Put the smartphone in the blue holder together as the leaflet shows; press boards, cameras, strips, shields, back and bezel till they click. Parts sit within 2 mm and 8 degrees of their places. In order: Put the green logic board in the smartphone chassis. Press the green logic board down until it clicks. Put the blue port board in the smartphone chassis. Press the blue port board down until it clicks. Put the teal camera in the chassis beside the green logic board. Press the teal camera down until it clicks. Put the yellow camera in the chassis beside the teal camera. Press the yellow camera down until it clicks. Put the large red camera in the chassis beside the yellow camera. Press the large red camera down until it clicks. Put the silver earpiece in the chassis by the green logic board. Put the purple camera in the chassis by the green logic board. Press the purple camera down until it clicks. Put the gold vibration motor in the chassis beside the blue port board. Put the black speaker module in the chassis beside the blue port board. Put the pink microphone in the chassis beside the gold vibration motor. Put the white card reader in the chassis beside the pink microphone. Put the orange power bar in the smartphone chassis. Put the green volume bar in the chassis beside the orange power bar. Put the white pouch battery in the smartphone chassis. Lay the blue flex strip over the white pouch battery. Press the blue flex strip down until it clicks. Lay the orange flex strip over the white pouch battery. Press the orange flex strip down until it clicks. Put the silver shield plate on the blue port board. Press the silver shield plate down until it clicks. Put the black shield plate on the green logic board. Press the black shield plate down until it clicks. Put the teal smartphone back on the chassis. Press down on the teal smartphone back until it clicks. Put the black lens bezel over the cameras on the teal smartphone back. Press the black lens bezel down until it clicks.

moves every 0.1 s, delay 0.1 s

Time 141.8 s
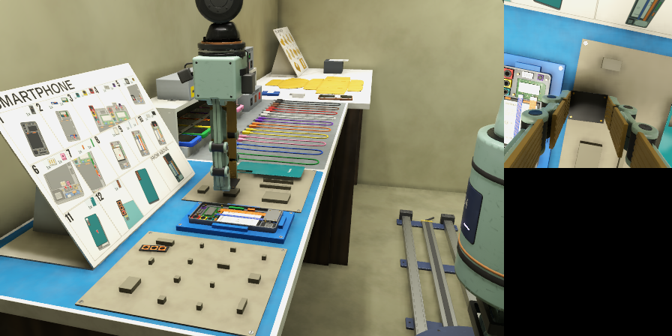C520 R488579460500600500521500598051e547392461

R486502463499503500500
R488505469499502500500
R491509477499502500500
R495512485
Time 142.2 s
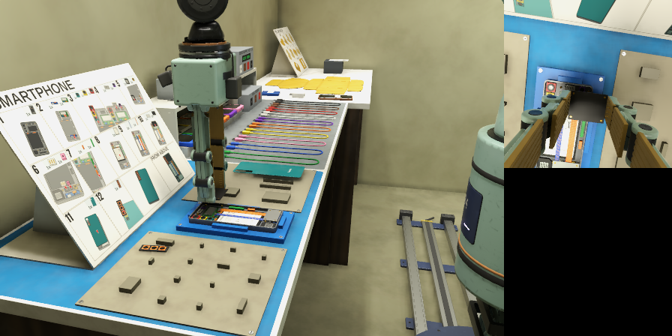C520 R483579445501600501525499597051e545394451

R497510493
R499506498
hold
R501501501499500501500
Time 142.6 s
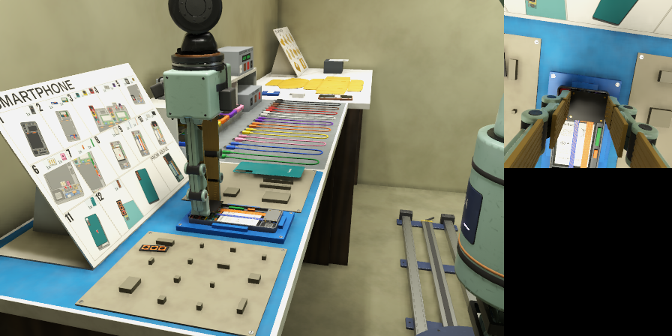C520 R481583440501600501526499596051e541397448

hold
R500500500
hold
hold
